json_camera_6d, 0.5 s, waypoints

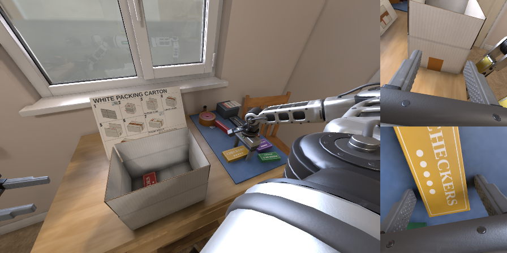R 258 125 635, 0 79 62, -36 -57 74, 83. L -371 162 304, 90 -1 43, 36 57 -74, 60. Base. Head -42 38. Camera 514, 0 -79 -62
{"right": {"position": [0.258, 0.125, 0.635], "rotation": [-0.934, 0.222, -0.280, -0.357, -0.575, 0.736], "gripper": 0.083}, "left": {"position": [-0.371, 0.162, 0.304], "rotation": [0.246, -0.819, -0.519, 0.358, 0.574, -0.736], "gripper": 0.060}, "base": [0.000, 0.000, 0.000], "head": [-0.731, 0.664]}

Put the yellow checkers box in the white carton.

{"right": {"position": [0.258, 0.124, 0.634], "rotation": [-0.934, 0.222, -0.280, -0.358, -0.575, 0.736], "gripper": 0.047}, "left": {"position": [-0.371, 0.161, 0.304], "rotation": [0.246, -0.818, -0.520, 0.358, 0.575, -0.736], "gripper": 0.060}, "base": [0.000, 0.000, 0.000], "head": [-0.730, 0.664]}
